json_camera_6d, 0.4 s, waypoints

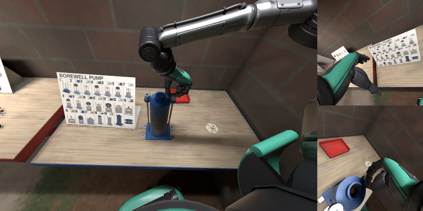R 63 -45 425, -4 69 72, 92 -26 30, 23, tips 15 27 125, 24 65 125, 6 66 125, -10 40 66, -22 39 60. L -364 -76 189, -4 69 72, 34 69 -64, 96, tips 15 12 123, 21 -106 124, 4 -106 125, -13 -107 122, -28 -104 102. Base. Head -20 40. Camera 1308, 4 -69 -72
{"right": {"position": [0.063, -0.045, 0.425], "rotation": [-0.395, -0.672, 0.626, 0.918, -0.263, 0.297], "gripper": 0.023, "thumb": [0.015, 0.027, 0.125], "index": [0.024, 0.065, 0.125], "middle": [0.006, 0.066, 0.125], "ring": [-0.010, 0.040, 0.066], "little": [-0.022, 0.039, 0.060]}, "left": {"position": [-0.364, -0.076, 0.189], "rotation": [0.939, -0.219, 0.264, 0.341, 0.690, -0.638], "gripper": 0.096, "thumb": [0.015, 0.012, 0.123], "index": [0.021, -0.106, 0.124], "middle": [0.004, -0.106, 0.125], "ring": [-0.013, -0.107, 0.122], "little": [-0.028, -0.104, 0.102]}, "base": [0.000, 0.000, 0.000], "head": [-0.349, 0.699]}

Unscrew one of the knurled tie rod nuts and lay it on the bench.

{"right": {"position": [0.063, -0.045, 0.424], "rotation": [-0.542, -0.617, 0.570, 0.839, -0.363, 0.405], "gripper": 0.005, "thumb": [0.017, 0.049, 0.118], "index": [0.022, 0.055, 0.123], "middle": [0.006, 0.057, 0.122], "ring": [-0.010, 0.040, 0.063], "little": [-0.021, 0.039, 0.057]}, "left": {"position": [-0.364, -0.076, 0.188], "rotation": [0.939, -0.219, 0.265, 0.341, 0.690, -0.638], "gripper": 0.096, "thumb": [0.015, 0.012, 0.123], "index": [0.021, -0.106, 0.124], "middle": [0.004, -0.106, 0.125], "ring": [-0.013, -0.107, 0.122], "little": [-0.028, -0.104, 0.102]}, "base": [0.000, 0.000, 0.000], "head": [-0.349, 0.699]}
